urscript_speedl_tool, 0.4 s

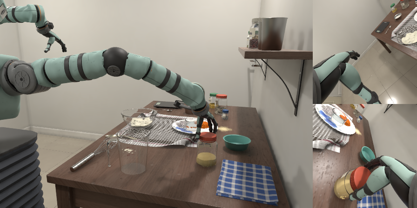R 194 345 919, 0 100 0, 76 0 65, 76, tips 13 -5 104, 18 83 106, 3 84 105. L -499 44 1251, 0 100 0, -29 0 -96, 81, tips 13 31 89, 17 -110 90, 3 -111 91. Camera 468, 0 24 97, 100 0 0

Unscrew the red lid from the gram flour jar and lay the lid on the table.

speedl(in_tool([0.000, 0.000, 0.000, 0.00, 0.00, 0.00]), a=5) # right
rq_move(64) # right
set_thumb([0.000, 0.016, 0.001]) # right
set_index([0.000, -0.013, 0.000]) # right
set_middle([0.000, 0.003, 0.000]) # right
speedl(in_tool([0.000, 0.000, 0.000, 0.00, 0.00, 0.00]), a=5) # left
rq_move(0) # left
set_thumb([0.000, 0.000, 0.000]) # left
set_index([0.000, 0.000, 0.000]) # left
set_middle([0.000, 0.000, 0.000]) # left
